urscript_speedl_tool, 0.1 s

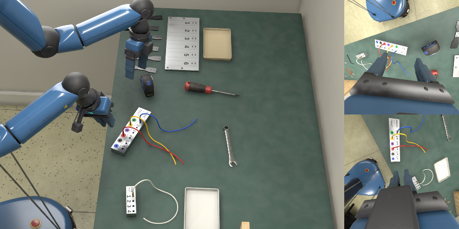R -173 1401 1094, 31 93 17, 93 -26 -26, 16. L -95 1415 1328, -10 96 -28, 46 29 84, 74. Camera 1610, 1 78 63, 100 -2 0

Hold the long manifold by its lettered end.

speedl(in_tool([0.052, -0.062, 0.039, 0.01, -0.01, 1.00]), a=5) # right
rq_move(212) # right
speedl(in_tool([-0.055, -0.008, 0.037, 0.15, 0.00, 1.80]), a=5) # left
rq_move(54) # left
